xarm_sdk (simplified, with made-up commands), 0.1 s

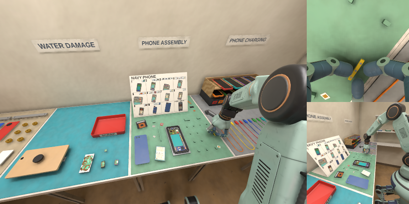R 372 -245 10, 0 0 -100, -1 -100 0, 17, tips 0 -17 132, 15 9 133, -14 8 133. Base. Camera 64 196 576, 76 -12 -64, -16 -99 0
arm.set_servo_cartesian([371.5, -244.8, 10.0, -179.8, 0.1, -0.7])
arm.set_gripper_position(104)
arm.move_thumb(0.0, -16.6, 132.3)
arm.move_index(14.9, 8.7, 132.5)
arm.move_middle(-14.1, 8.0, 132.7)
base.move(0.0, 0.0, 0.0)

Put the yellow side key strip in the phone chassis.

arm.set_servo_cartesian([371.6, -244.8, 8.3, -179.9, 0.1, -0.7])
arm.set_gripper_position(103)
arm.move_thumb(0.0, -16.7, 132.3)
arm.move_index(14.9, 8.8, 132.5)
arm.move_middle(-13.6, 7.4, 132.7)
base.move(-0.2, -0.2, 0.0)
